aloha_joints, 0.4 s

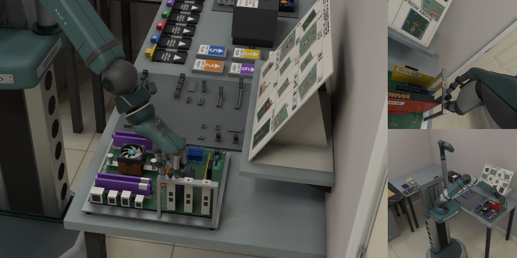R joints -61 44 86 10 0, 376 602 150, 2 4 -100, 48 87 5, 6, tips 10 32 124, 23 61 125, 7 44 66. Torso joints 624. Base. Camera 1377 802 1040, -79 -12 -60, -16 99 2
[-1.065, 0.774, 1.509, 0.168, -0.001, 0.06, 0.010, 0.032, 0.124, 0.023, 0.061, 0.125, 0.007, 0.044, 0.066, 0.624, 0.000, 0.000, 0.000]

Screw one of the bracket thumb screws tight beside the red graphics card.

[-1.065, 0.773, 1.508, 0.168, 0.000, 0.00, 0.012, 0.046, 0.123, 0.022, 0.047, 0.123, 0.007, 0.045, 0.067, 0.624, 0.000, 0.000, 0.000]
